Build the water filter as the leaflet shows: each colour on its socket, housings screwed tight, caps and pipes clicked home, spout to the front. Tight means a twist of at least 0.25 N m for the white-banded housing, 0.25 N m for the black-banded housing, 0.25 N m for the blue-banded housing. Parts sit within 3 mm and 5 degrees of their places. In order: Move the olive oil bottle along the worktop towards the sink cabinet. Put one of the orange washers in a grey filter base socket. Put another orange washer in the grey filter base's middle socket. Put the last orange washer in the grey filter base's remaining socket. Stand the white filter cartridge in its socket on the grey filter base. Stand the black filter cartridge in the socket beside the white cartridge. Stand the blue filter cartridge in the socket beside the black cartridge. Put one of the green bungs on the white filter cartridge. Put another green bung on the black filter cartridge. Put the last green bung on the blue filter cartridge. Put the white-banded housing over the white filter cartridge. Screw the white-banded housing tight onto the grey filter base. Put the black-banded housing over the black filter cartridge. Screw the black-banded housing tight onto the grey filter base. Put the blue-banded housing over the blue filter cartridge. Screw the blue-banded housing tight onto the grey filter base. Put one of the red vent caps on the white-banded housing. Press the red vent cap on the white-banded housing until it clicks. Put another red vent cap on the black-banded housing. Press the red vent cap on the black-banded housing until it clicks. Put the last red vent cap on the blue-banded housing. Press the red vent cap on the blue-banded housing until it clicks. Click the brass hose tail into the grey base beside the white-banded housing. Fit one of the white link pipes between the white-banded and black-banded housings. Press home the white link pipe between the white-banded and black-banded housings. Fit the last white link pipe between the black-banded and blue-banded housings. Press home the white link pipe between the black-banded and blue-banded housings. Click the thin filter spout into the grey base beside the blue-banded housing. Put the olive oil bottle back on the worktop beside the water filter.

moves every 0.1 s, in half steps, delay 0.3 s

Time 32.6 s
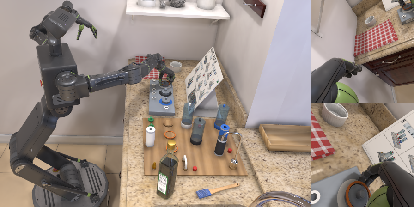C534 R541735663499600501585500552054t515512624i523581626m506580625r490542556l478541551e490678579 L409686711501600499408500462096t515512623i521394624m504394625r487393622l472396602e330687712

R498506498
R498498498
hold
hold
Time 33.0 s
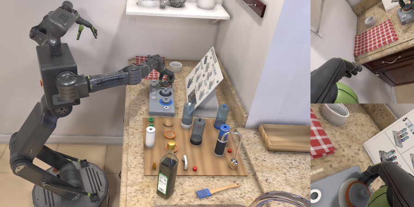C534 R541737663500600501585499552054t515512624i523581626m506580625r490542556l478541551e490679579 L409686711501600499408500462096t515512623i521394624m504394625r487393622l472396602e330687712

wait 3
Rt500508500i500496500m500497500
Rt500501500i500499500m500499500
R498496496t500498500i500502500m500502500
Rt500497500i500504500m500504500
Rt500493500i500508500m500509500r500500501l500499501
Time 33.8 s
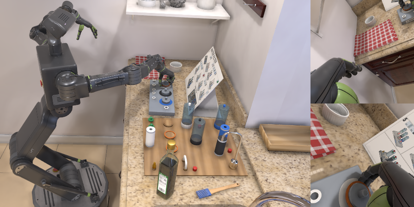C534 R541736663500600501585500552055t515510625i524581626m506580625r490542556l478541551e490679579 L409686711501600499408500462096t515512623i521394624m504394625r487393622l472396602e330687712

Rt500487500i500513500m500514500r500499502l501498503
Rt500490500r500499506l501498505
Rr500499504
hold
Rr500500502l500500502
